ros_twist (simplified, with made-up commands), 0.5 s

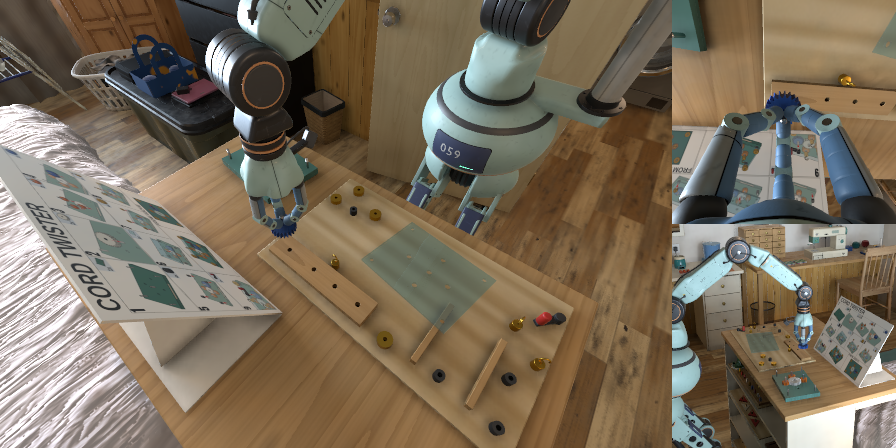R 543 -127 900, 0 0 -100, 46 89 0, 3, tips 0 -10 146, 8 4 147, -9 4 147. Base. Camera 741 173 1306, -47 -42 -78, -64 76 -2

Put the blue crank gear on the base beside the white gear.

twist: {linear: {x: -0.122, y: -0.211, z: 0.039}, angular: {x: 0.00, y: -0.01, z: 0.25}}
gripper: {position: 0.000}
thumb: {thumb_x: 0.000, thumb_y: 0.000, thumb_z: 0.000}
index: {index_x: 0.000, index_y: 0.000, index_z: 0.000}
middle: {middle_x: 0.000, middle_y: 0.000, middle_z: 0.000}
cmd_vel: {linear: {x: 0.000, y: 0.000}, angular: {z: 0.000}}
